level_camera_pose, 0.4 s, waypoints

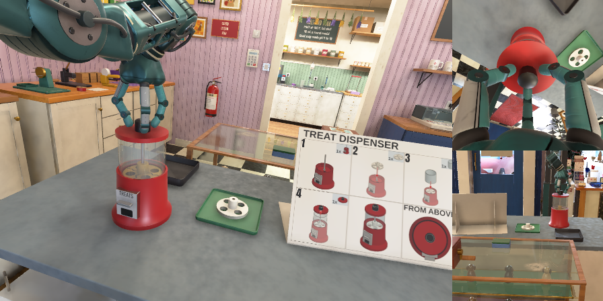R -177 162 554, 0 100 0, 99 0 -12, 47, tips 0 -32 152, 27 16 152, -27 16 152. Base. Camera 410, 4 35 94, 99 -12 0
R456540388500600500599500488047t500500500i500500500m500500500 B500500500

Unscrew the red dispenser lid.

R456540389500600500576500435047i500501500
